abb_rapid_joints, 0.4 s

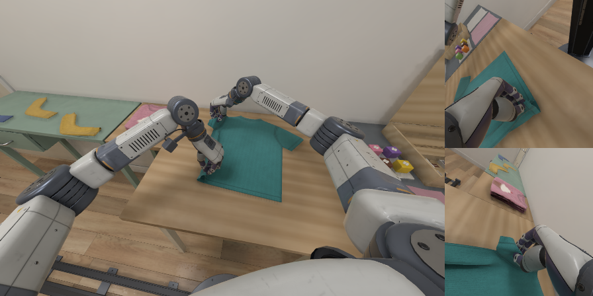R joints 71 38 -63 71 82 -56 -14, 710 -191 57, 7 9 -99, 76 64 12, 0, tips 16 43 122, 21 58 125, 4 56 124, -13 53 122, -28 55 109. L joints 71 8 -69 88 88 -92 -49, 455 -74 50, 13 19 -97, 56 79 23, 0, tips 17 -45 123, 22 -56 126, 4 -51 124, -12 -48 122, -28 -50 109. Torso joints 581. Base. Head -18 46. Camera 127 -25 494, 66 -22 -72, -31 -95 0
T_ROB_R: MoveAbsJ [70.9,38.1,-63.5,71.1,82.3,-55.8,-14.3], vmax, fine, tool0;
T_ROB_R: g_MoveTo 0.0;
T_ROB_R: Set_thumb [16.2,42.9,121.7];
T_ROB_R: Set_index [21.5,57.9,124.7];
T_ROB_R: Set_middle [3.8,56.5,124.0];
T_ROB_R: Set_ring [-12.5,52.8,121.8];
T_ROB_R: Set_little [-27.8,54.8,109.2];
T_ROB_L: MoveAbsJ [71.2,7.9,-68.9,87.7,88.3,-91.6,-49.0], vmax, fine, tool0;
T_ROB_L: g_MoveTo 0.0;
T_ROB_L: Set_thumb [17.3,-45.1,122.8];
T_ROB_L: Set_index [21.9,-56.5,126.5];
T_ROB_L: Set_middle [3.9,-51.5,124.5];
T_ROB_L: Set_ring [-12.0,-48.3,121.6];
T_ROB_L: Set_little [-27.8,-49.5,109.2];
Set_torso [581.2];
Set_base [0.0,0.0,0.0];
Set_head [-18.0,46.0];

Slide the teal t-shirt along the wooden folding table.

T_ROB_R: MoveAbsJ [69.2,42.8,-60.7,75.4,85.5,-55.2,-15.6], vmax, fine, tool0;
T_ROB_R: Set_thumb [17.0,51.3,118.8];
T_ROB_R: Set_index [20.8,50.1,121.9];
T_ROB_R: Set_middle [4.1,54.9,123.2];
T_ROB_R: Set_ring [-12.5,52.7,121.8];
T_ROB_R: Set_little [-27.8,54.8,109.3];
T_ROB_L: MoveAbsJ [72.3,6.8,-70.0,88.0,87.1,-92.3,-47.3], vmax, fine, tool0;
T_ROB_L: Set_thumb [16.4,-51.7,120.4];
T_ROB_L: Set_index [20.7,-46.7,122.3];
T_ROB_L: Set_middle [4.1,-49.6,123.4];
T_ROB_L: Set_ring [-12.0,-48.2,121.6];
T_ROB_L: Set_little [-27.7,-49.5,109.1];
Set_base [-0.2,-0.2,0.0];
Set_head [-17.9,46.0];
